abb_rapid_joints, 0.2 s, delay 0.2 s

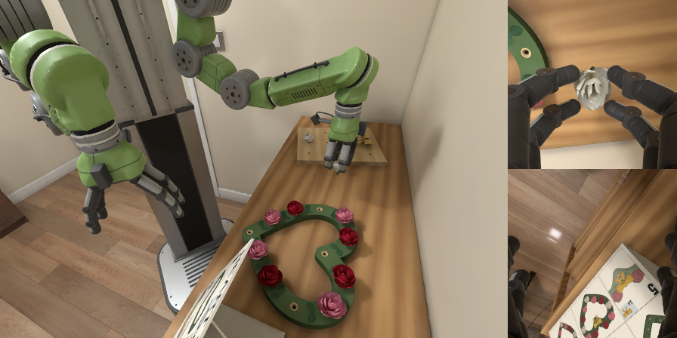R joints -16 -46 96 68 107 163 51, 387 -107 207, 0 0 -100, 31 95 0, 126, tips 18 -74 147, 18 74 147, -18 74 147, -18 -74 147. L joints 33 -25 73 60 53 -139 -42, 398 403 118, 0 0 -100, -46 89 0, 24, tips 19 20 145, 18 -19 145, -18 -19 145, -18 20 145. Torso joints 739. Base. Camera 773 -41 512, -73 34 -58, 48 87 -8
T_ROB_R: MoveAbsJ [-16.4,-45.6,95.8,67.9,106.6,163.2,50.9], vmax, fine, tool0;
T_ROB_R: g_MoveTo 126.1;
T_ROB_R: Set_thumb [18.4,-73.8,146.7];
T_ROB_R: Set_index [18.4,73.7,146.7];
T_ROB_R: Set_middle [-18.4,73.7,146.7];
T_ROB_R: Set_ring [-18.4,-73.7,146.7];
T_ROB_L: MoveAbsJ [32.7,-25.3,73.4,60.4,53.3,-139.3,-42.2], vmax, fine, tool0;
T_ROB_L: g_MoveTo 23.6;
T_ROB_L: Set_thumb [18.9,20.3,144.9];
T_ROB_L: Set_index [18.4,-19.2,145.0];
T_ROB_L: Set_middle [-18.4,-19.0,144.9];
T_ROB_L: Set_ring [-18.4,19.9,144.9];
Set_torso [738.9];
Set_base [0.0,0.0,0.0];

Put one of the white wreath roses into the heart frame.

T_ROB_R: MoveAbsJ [-16.4,-45.8,95.9,67.9,106.5,163.2,50.9], vmax, fine, tool0;
T_ROB_L: MoveAbsJ [20.1,-26.2,75.1,59.4,53.2,-138.9,-29.1], vmax, fine, tool0;
T_ROB_L: g_MoveTo 8.3;
T_ROB_L: Set_thumb [18.4,17.7,143.3];
T_ROB_L: Set_index [18.4,-14.0,143.6];
T_ROB_L: Set_middle [-18.4,-11.8,142.4];
T_ROB_L: Set_ring [-18.4,12.9,142.6];
